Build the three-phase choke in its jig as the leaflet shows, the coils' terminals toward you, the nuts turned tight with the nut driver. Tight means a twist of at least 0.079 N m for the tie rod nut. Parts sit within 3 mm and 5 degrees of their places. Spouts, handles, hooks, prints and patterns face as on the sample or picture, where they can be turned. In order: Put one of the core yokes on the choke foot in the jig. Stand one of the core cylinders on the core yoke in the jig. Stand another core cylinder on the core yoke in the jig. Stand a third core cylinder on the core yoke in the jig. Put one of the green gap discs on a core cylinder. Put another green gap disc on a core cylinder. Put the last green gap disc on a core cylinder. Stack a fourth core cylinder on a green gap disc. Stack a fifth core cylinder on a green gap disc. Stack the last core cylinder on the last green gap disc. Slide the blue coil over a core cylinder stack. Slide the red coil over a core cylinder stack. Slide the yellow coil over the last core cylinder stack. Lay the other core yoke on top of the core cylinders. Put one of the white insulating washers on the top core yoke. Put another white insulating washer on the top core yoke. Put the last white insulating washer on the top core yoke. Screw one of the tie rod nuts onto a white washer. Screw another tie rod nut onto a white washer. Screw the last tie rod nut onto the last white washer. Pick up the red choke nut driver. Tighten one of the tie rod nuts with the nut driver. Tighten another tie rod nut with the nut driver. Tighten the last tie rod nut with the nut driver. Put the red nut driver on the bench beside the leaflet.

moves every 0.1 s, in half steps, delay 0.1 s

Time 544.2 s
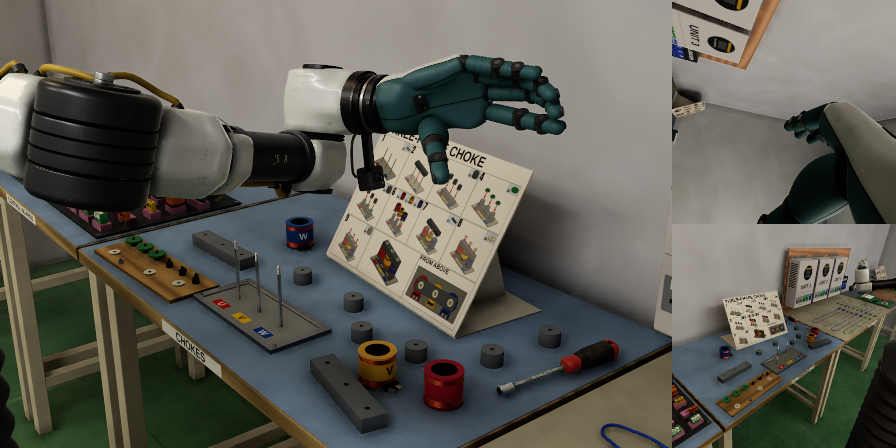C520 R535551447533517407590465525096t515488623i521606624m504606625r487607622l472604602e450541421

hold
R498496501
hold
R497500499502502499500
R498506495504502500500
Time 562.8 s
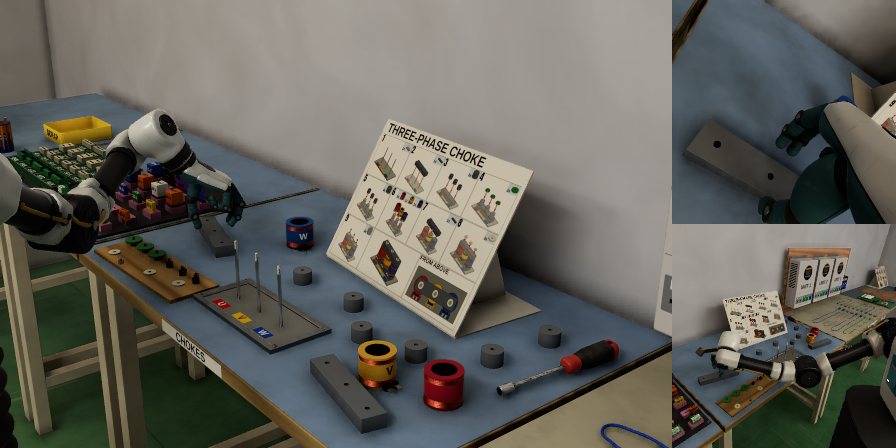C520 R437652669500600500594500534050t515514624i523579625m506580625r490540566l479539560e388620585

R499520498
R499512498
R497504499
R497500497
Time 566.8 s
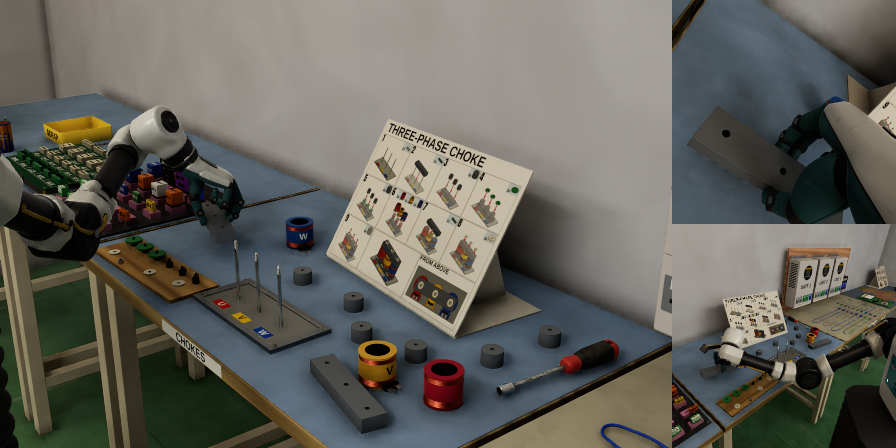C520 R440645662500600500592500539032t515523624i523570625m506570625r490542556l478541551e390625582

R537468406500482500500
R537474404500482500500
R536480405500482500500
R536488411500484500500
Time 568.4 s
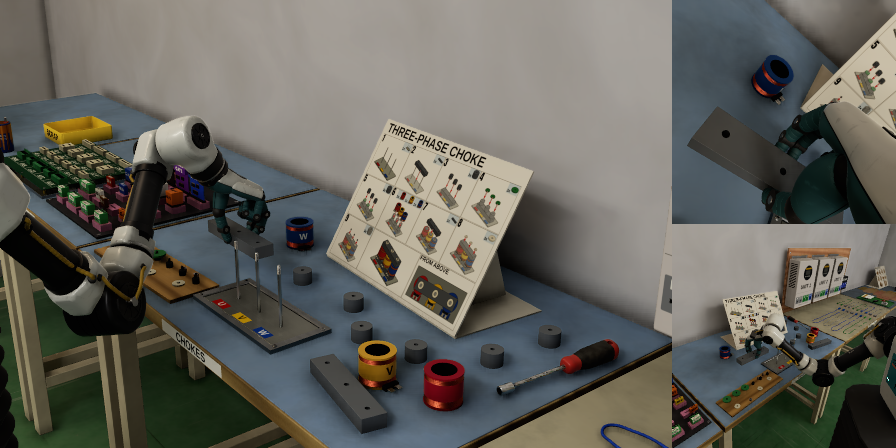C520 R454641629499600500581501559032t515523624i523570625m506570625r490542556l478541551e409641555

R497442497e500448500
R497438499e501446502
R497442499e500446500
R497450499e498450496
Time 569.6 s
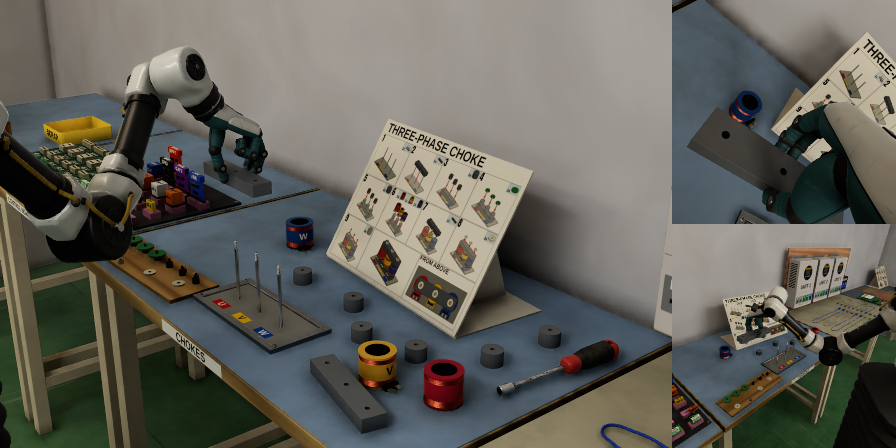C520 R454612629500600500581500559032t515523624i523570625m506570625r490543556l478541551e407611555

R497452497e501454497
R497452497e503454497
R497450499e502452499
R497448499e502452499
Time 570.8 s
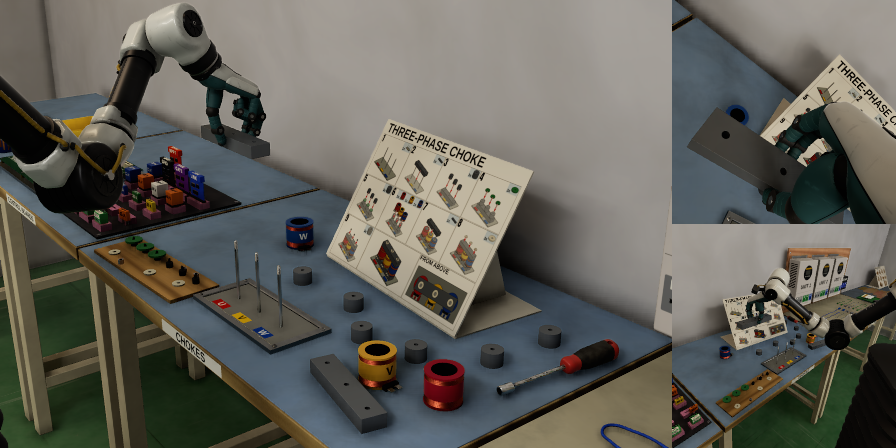C520 R454596629499600500581501559032t515523624i523570625m506570625r490543556l478541551e406590553

R504492480
R511498462
R522512437
R529522423
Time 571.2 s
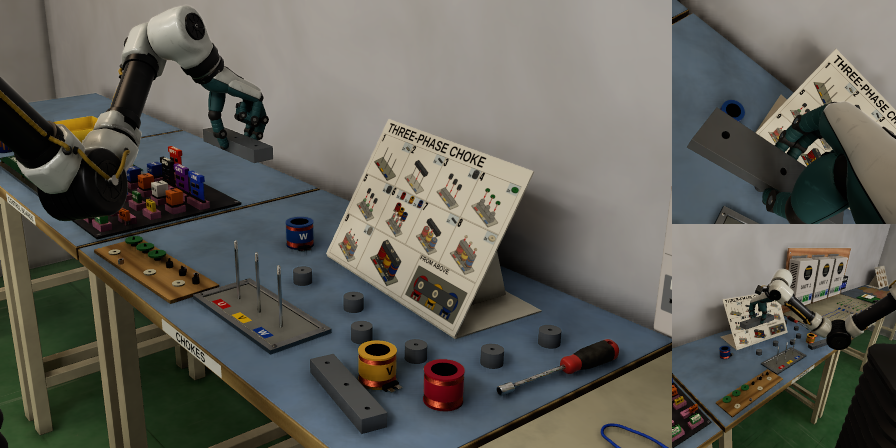C520 R456597624500600500581500559032t515523624i523570625m506570625r490543556l478541551e408592549

R534534414
R534542414
R532548415499498498500
R531550418
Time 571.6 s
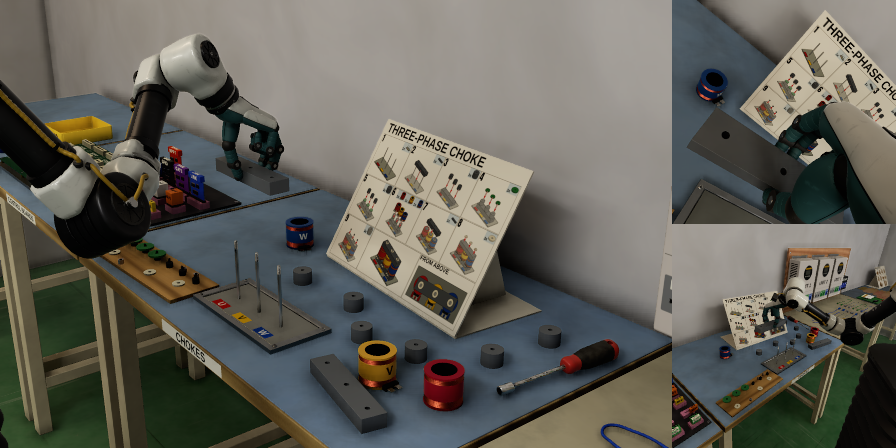C520 R464607607500600500581500559032t514523624i523570625m506570625r490543556l478541551e420595527

R527552424
R525548434
R517538450
R510522469
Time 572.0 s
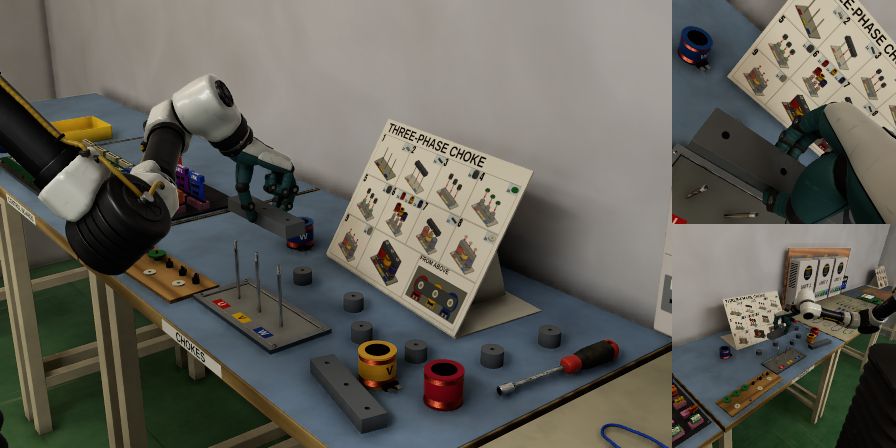C520 R470620592500600500580500560032t514523624i523570625m506570625r490543556l478541551e432588501

R502508486
hold
R498492501
hold
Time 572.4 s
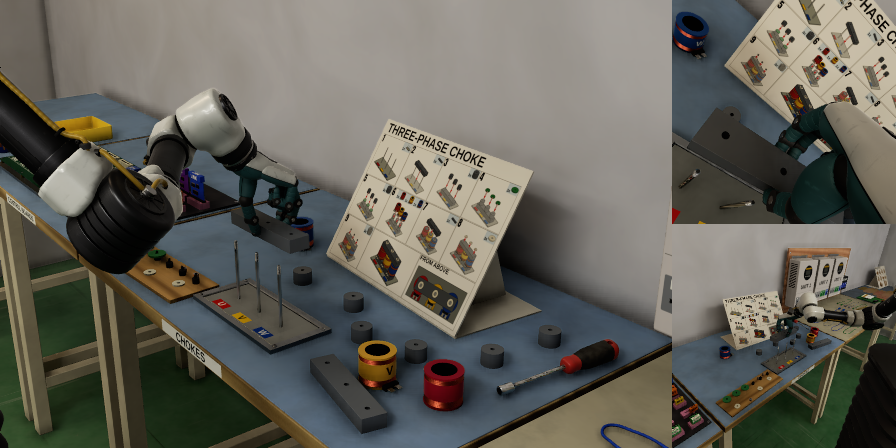C520 R471623589500600500580500560032t514523624i523570625m506570625r490543556l478541551e434585495

R497492499
R488498492500502500500
R480508485
R474514481m500481492
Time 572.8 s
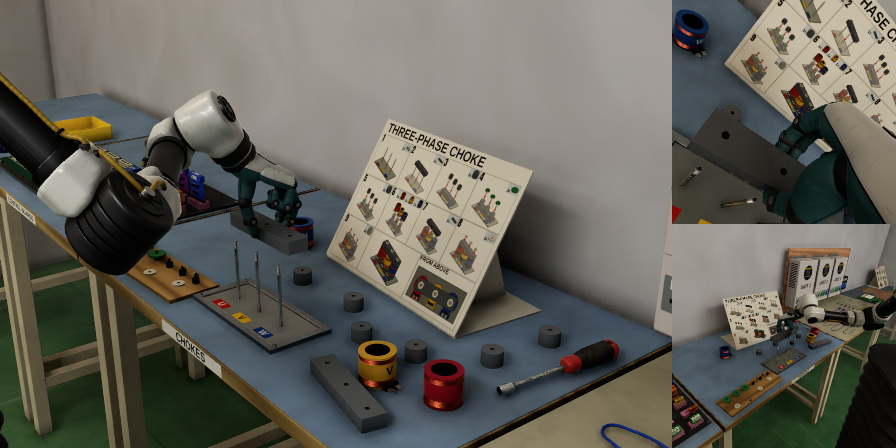C520 R470624588500600500581500559032t514523624i523570625m506570625r490543556l478541551e434585495

R474512481500502500500
R482508489
R492504497498500501500
R498502501
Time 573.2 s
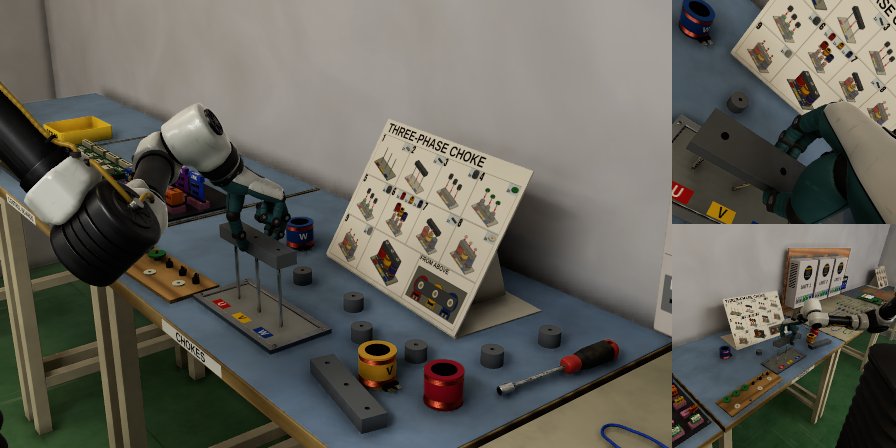C520 R466628585500600499581501559032t514523624i523569625m506570625r490543556l478541551e430588491

R498500501
hold
hold
hold
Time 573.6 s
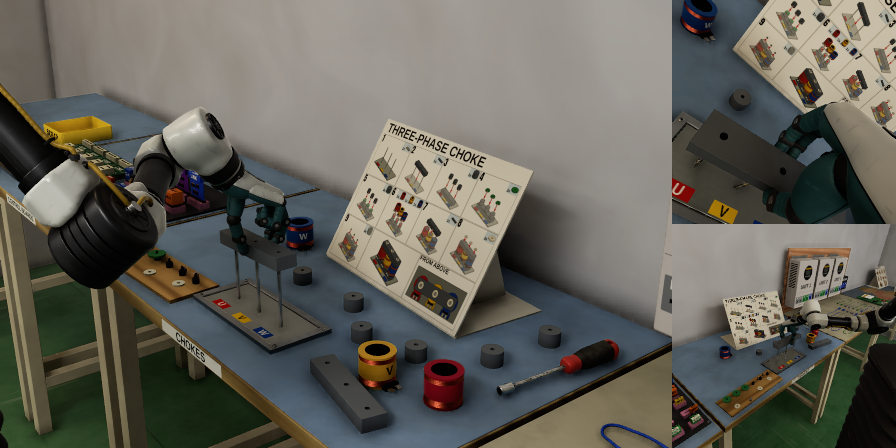C520 R466629585499600499581501559032t514523624i523570625m506570625r490543556l478541551e430588491

hold
hold
R497492503
hold
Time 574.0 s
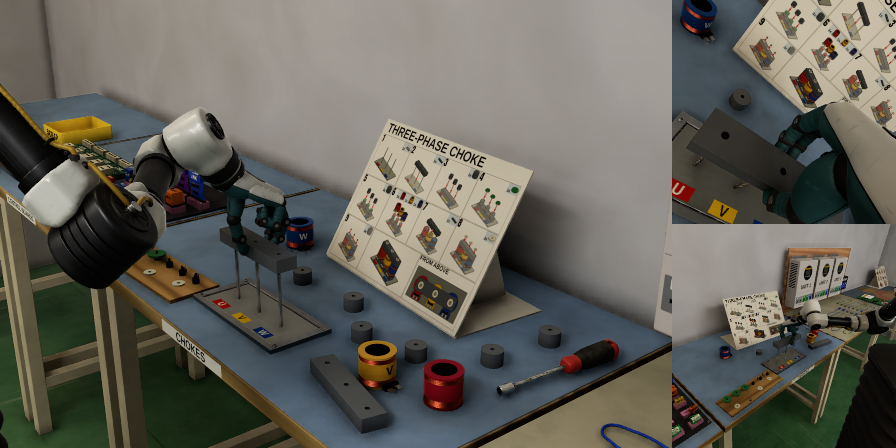C520 R466629585499600499581501559032t514523624i523570625m506570625r490543556l478541551e430588491

hold
hold
R498504501
R498518501
R498532501
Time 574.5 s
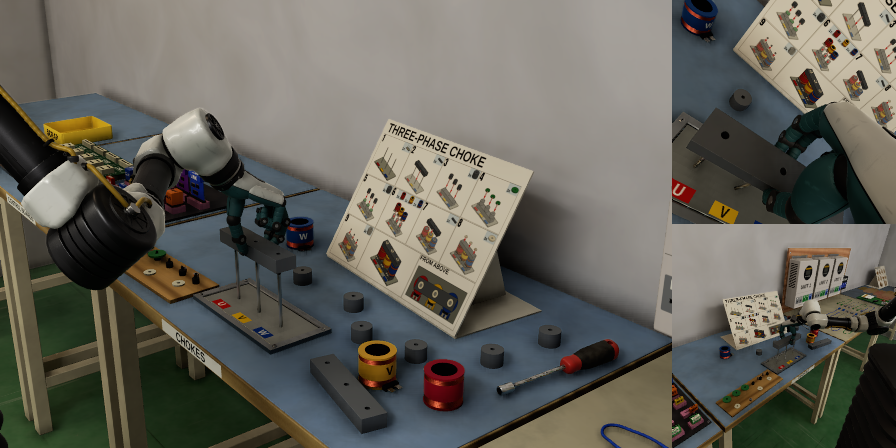C520 R466630585499600499581501559032t514523624i523569625m506570625r490543556l478541551e429589492

R498538501502500499500
R498544501
R498544501
R498542501
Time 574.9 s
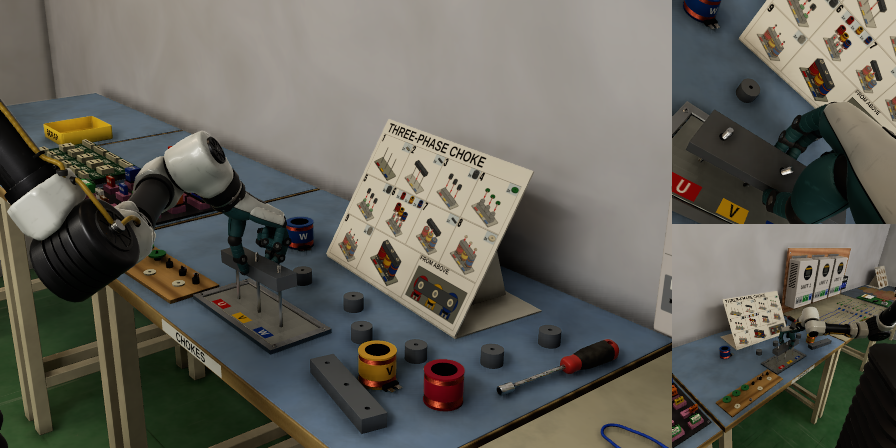C520 R466640585500600499581501558032t514523624i523569625m506569625r490543556l478541551e423594493

R498542501
R498540501
R498536501
R498524501
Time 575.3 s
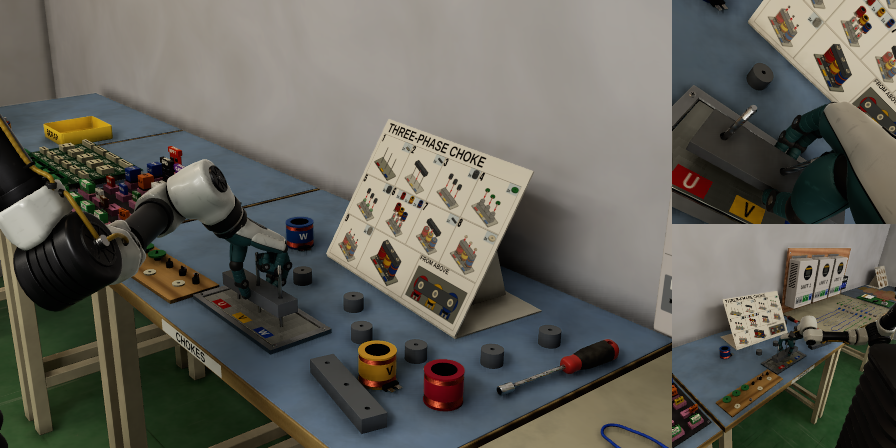C520 R466651585500600499581501558032t514523624i523569625m506569625r490543556l478541551e416599496

R498512501t504535487i499485496
hold
hold
hold
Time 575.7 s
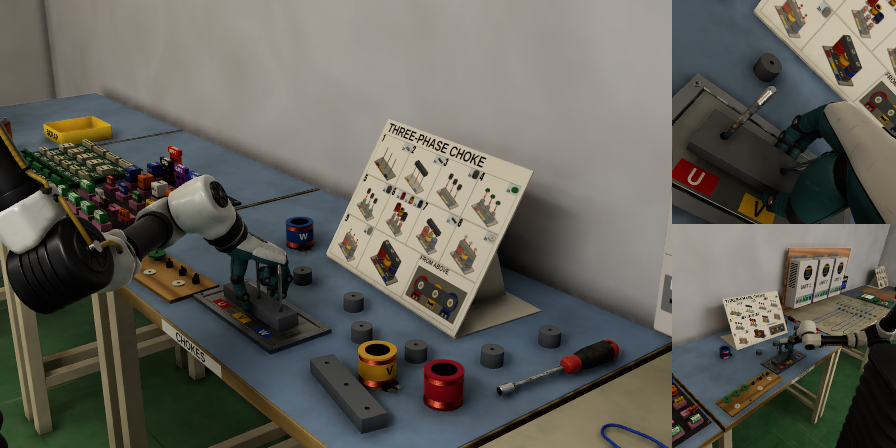C520 R466655585500600499581501559032t515523624i524569625m506569625r490543556l478541551e415599497

R498498501t502519495i499492498m499490496
Rt499500500i499500500m500499500
Rt500498500i500502500m500502500
R497496499t500497500i500504500m500504500
Rt500494500i501508500m500507500r500499502l500499501
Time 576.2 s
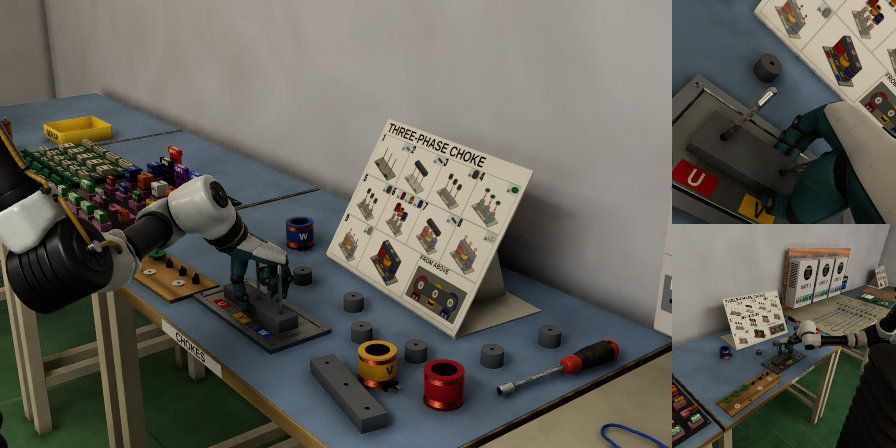C520 R466655586500600500581500559036t514520624i523571625m506570625r490543556l478541551e415600497

Rt500495500i500505500r500500504l501497503
Rt500498500m500503500r500498506l500498505
Rt501501500r500499503l500499503
Rr500500502l500500502
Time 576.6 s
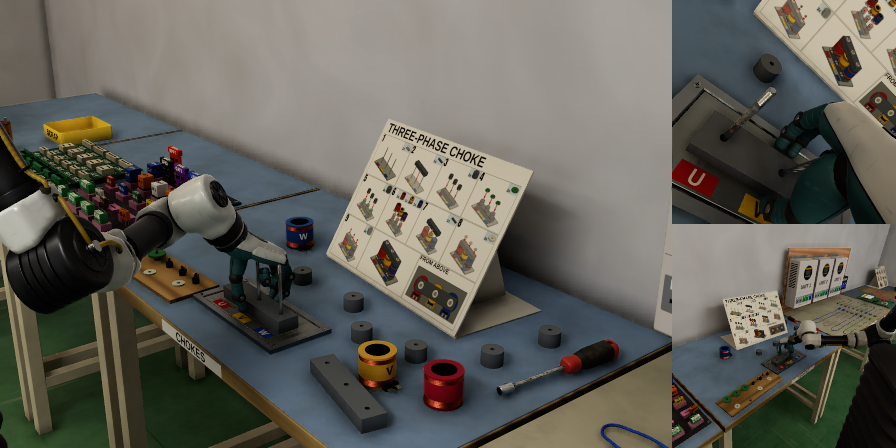C520 R466655585500600500581500559047t514515624i523577625m506577625r490542560l479539554e415599497

Rr500500502l501500502
Rt500501500
Rr500500502l500500502
Rr500500502l500500502
hold
Rr500499501
Rl500500501
R498500501r500499501
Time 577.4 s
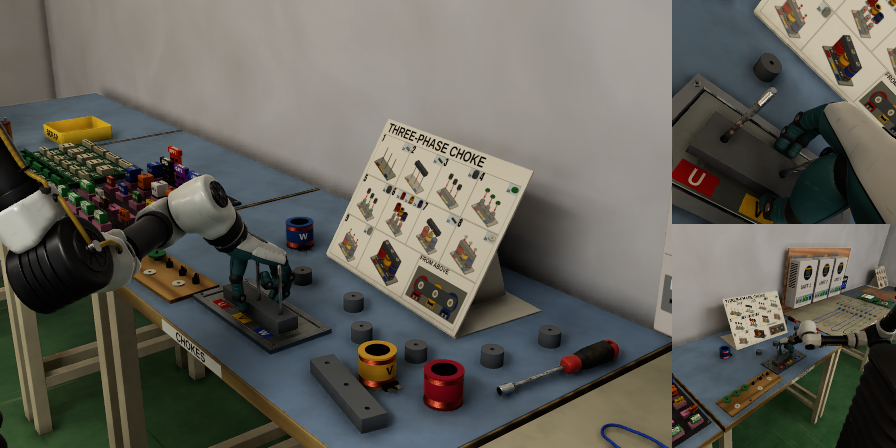C520 R466655585500600500581501559045t515517624i523577625m506577625r490541566l478539560e415599497

hold
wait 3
R498480501t500498500i500502500m500502500
R498460501
R498434501
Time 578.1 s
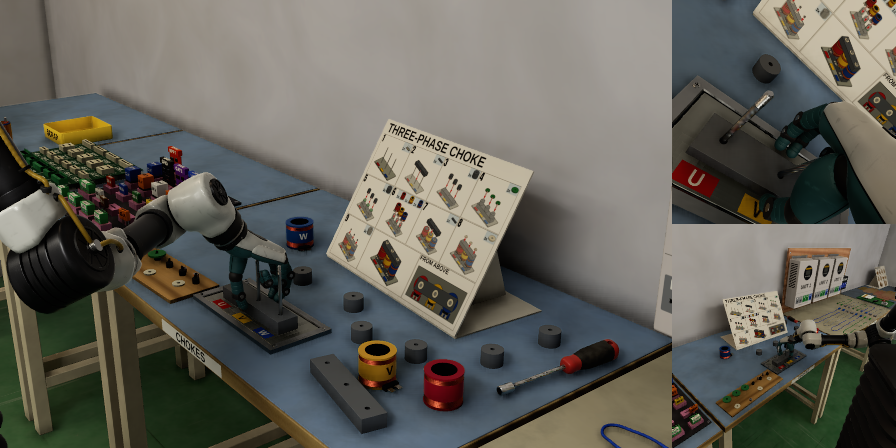C520 R466653585500600500581500558047t515516624i523578625m506578625r490540566l478539560e415599496

R498416501
R498406501
R500404504
R511410524500492500500
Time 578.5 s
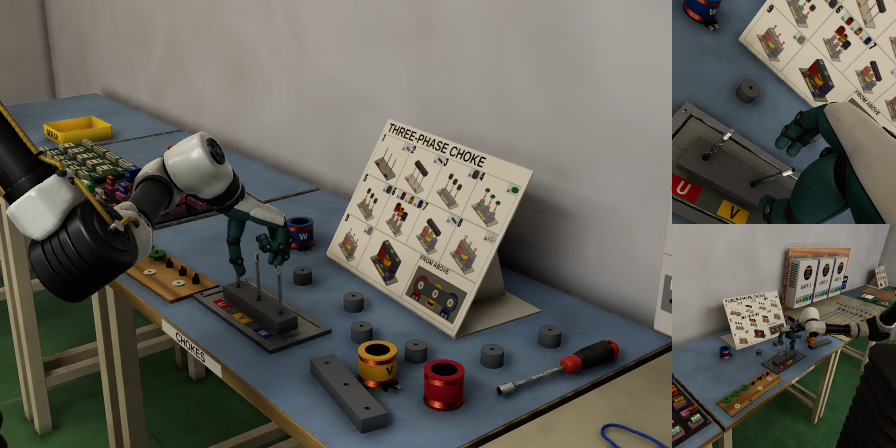C520 R466636585500600500581500558048t515515624i523579625m506579625r490540566l478539560e423593493

R524424548500486500500
R536470574500484500500
R542518588500482500500
R540554587500482500500
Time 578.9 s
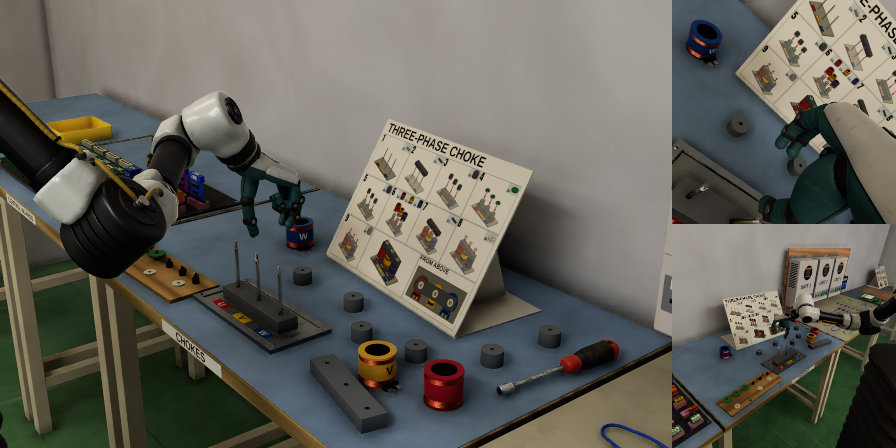C520 R472625596500600500575500566049t515515624i523579625m506579625r490540566l478539560e431589501

R536568580500484500500
R532576571501484497500
R528574562501486497500
R521560546501488497500
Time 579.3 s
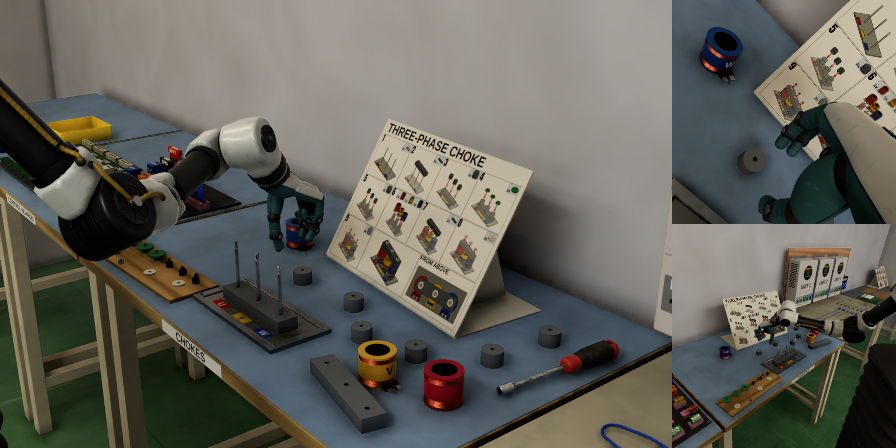C520 R481642614499600500566501575049t515515624i523579625m506579625r490540566l478539560e422594528

R513538529501490497500
R506518513
hold
hold
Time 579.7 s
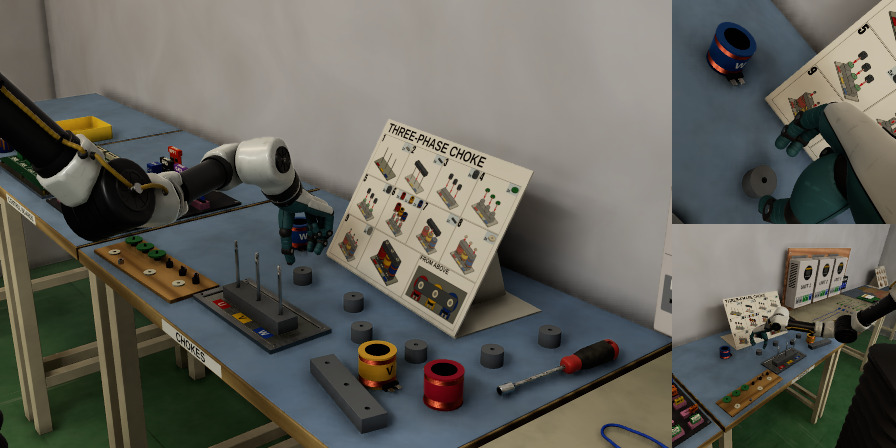C520 R483647618500600500562500578049t515515624i523579625m506579625r490540566l478539560e421592534

hold
R497498499
R497500499
R498512496
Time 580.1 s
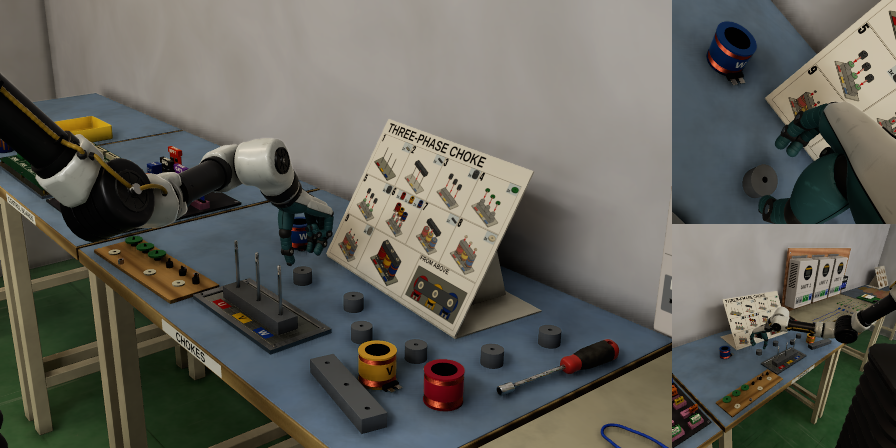C520 R483647618500600500563500578049t515515624i523579625m506579625r490540566l478539560e421592534

R498524495
R498530495501500502500
R498528496
R499520498
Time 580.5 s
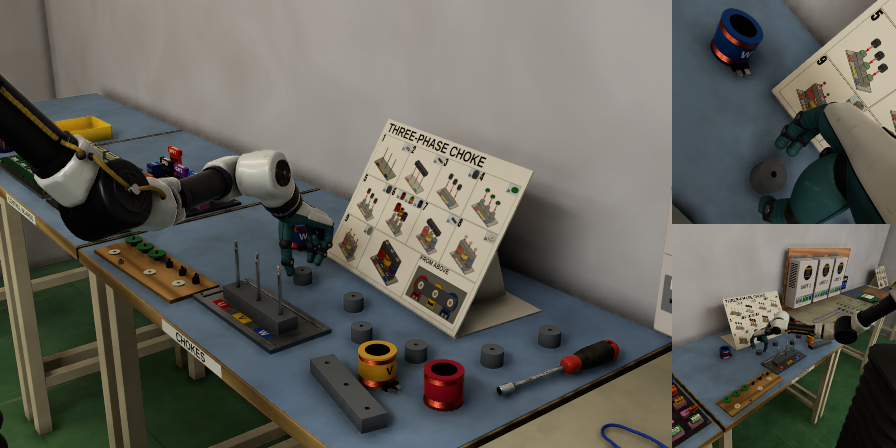C520 R483653618499600500563500578049t515515624i523579625m506579625r490540566l478539560e420593535

R497512499
R497504499
hold
hold
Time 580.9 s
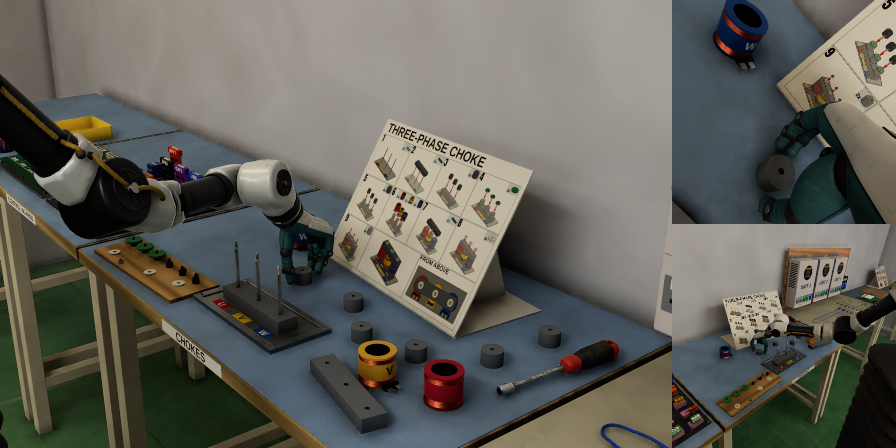C520 R483656618499600500563500578049t515515624i523579625m506579625r490540566l478539560e419592537

hold
hold
hold
R497494497
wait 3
Rt500505500i500495500m500495500
hold
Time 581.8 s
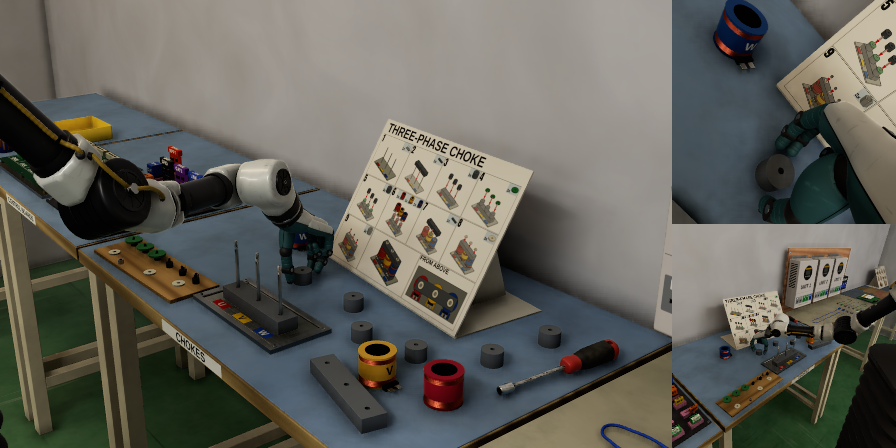C520 R483656617499600500563500578047t515516624i523577625m506578625r490540566l478539560e419593536

Rt500505500i500495500m500495500
Rt500504500i500495500m500495500
Rt500504500i500495500m500495500
Rt500504500i500495500m500495500
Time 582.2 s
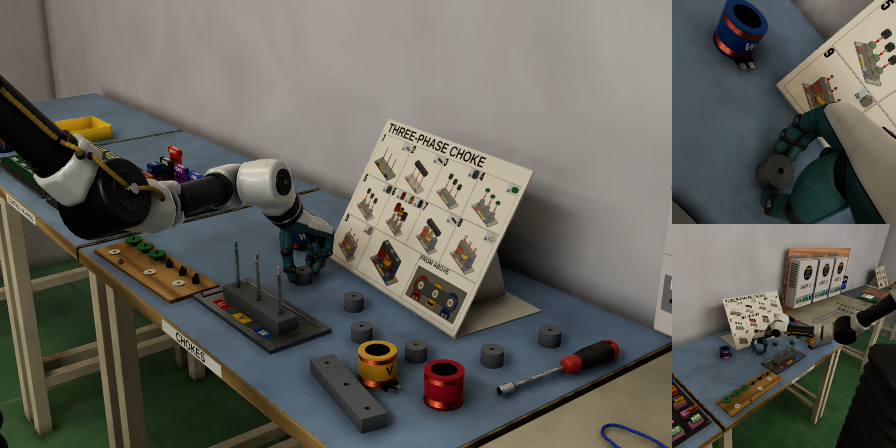C520 R483656617499600500563500578035t515521624i523571625m506572625r490540566l478539560e419593536

Rt500504500i500495500m500495500
Rt500504500i500495500m500495500
Rt499500500i501500500m500495500
Rt500505499i500498499m500498499
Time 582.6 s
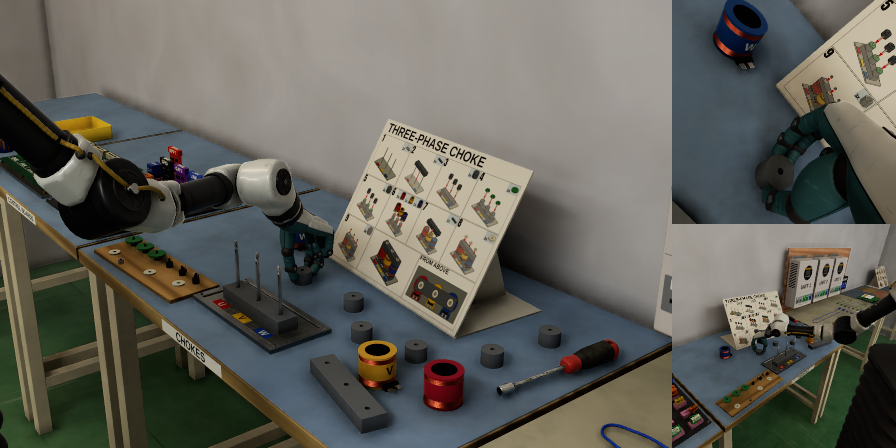C520 R483656618499600500563500578028t515524625i524567626m506566626r490540566l478539560e419593536

Rt501512497i499495498m500497498r500500497l501501498
Rt502517496i499493498m500495497
Rt501512497i499495499m500495498r500500497l501500497
Rt501512497i499494499r500500497l500500497
Ri499493499m500494498
